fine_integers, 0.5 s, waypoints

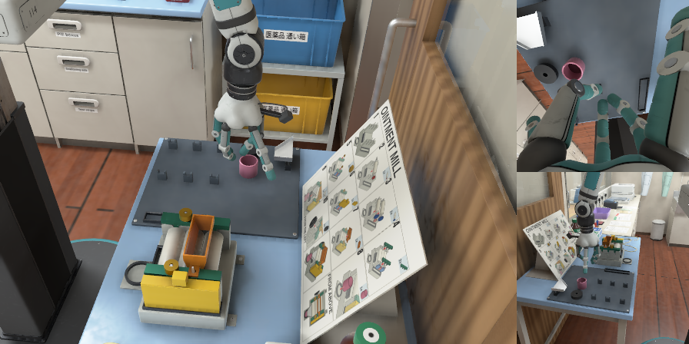R 526 -17 115, -6 -3 -100, -90 -42 6, 15, tips 0 -15 146, 113 -37 129, 9 12 146, -9 12 146, -113 -37 129. Base. Camera 617 -831 776, -4 75 -66, 100 8 4
52626,-1668,11518,26061,-16563,-517,1469,0,-1513,14585,11312,-3678,12881,919,1245,14628,-918,1239,14627,-11349,-3663,12854,0,0,0

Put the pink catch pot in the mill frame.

53270,3557,7768,26683,-15408,-575,0,0,-1069,14449,10899,-3539,13246,604,900,14451,-610,904,14448,-10900,-3567,13223,0,1,0
